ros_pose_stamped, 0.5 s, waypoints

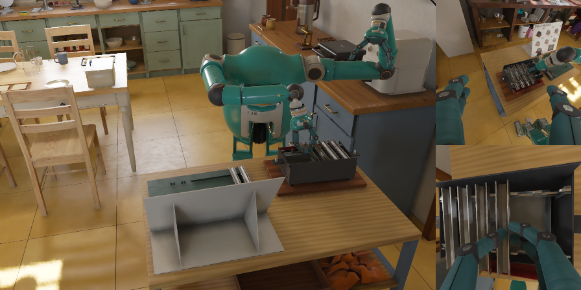R 469 169 131, 24 26 -94, 24 -95 -20, 3, tips 0 -11 145, 12 9 147, -12 9 147. L 270 421 430, 72 -26 -65, -24 -96 12, 126, tips 0 75 145, 12 -74 147, -12 -74 147. Base. Camera 1813 -82 940, -86 -7 -51, -6 100 -3
right_pose: {position: {x: 0.4693, y: 0.1685, z: 0.1306}, orientation: {x: -0.978, y: -0.106, z: -0.134, w: 0.116}}
right_gripper: {position: 0.0030}
right_thumb: {thumb_x: 0.0000, thumb_y: -0.0114, thumb_z: 0.1451}
right_index: {index_x: 0.0115, index_y: 0.0086, index_z: 0.1466}
right_middle: {middle_x: -0.0115, middle_y: 0.0088, middle_z: 0.1465}
left_pose: {position: {x: 0.2698, y: 0.4207, z: 0.4296}, orientation: {x: 0.903, y: -0.084, z: 0.407, w: 0.107}}
left_gripper: {position: 0.1261}
left_thumb: {thumb_x: 0.0000, thumb_y: 0.0751, thumb_z: 0.1454}
left_index: {index_x: 0.0115, index_y: -0.0741, index_z: 0.1465}
left_middle: {middle_x: -0.0115, middle_y: -0.0741, middle_z: 0.1465}
base: {forward: 0.0000, left: 0.0000, turn_left: 0.000}

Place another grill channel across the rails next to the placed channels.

right_pose: {position: {x: 0.4873, y: 0.0883, z: 0.1613}, orientation: {x: -0.977, y: -0.121, z: -0.130, w: 0.119}}
right_gripper: {position: 0.0055}
right_thumb: {thumb_x: 0.0000, thumb_y: -0.0123, thumb_z: 0.1450}
right_index: {index_x: 0.0115, index_y: 0.0106, index_z: 0.1466}
right_middle: {middle_x: -0.0115, middle_y: 0.0108, middle_z: 0.1465}
left_pose: {position: {x: 0.2694, y: 0.4204, z: 0.4302}, orientation: {x: 0.903, y: -0.084, z: 0.407, w: 0.107}}
base: {forward: 0.0001, left: 0.0000, turn_left: 0.000}
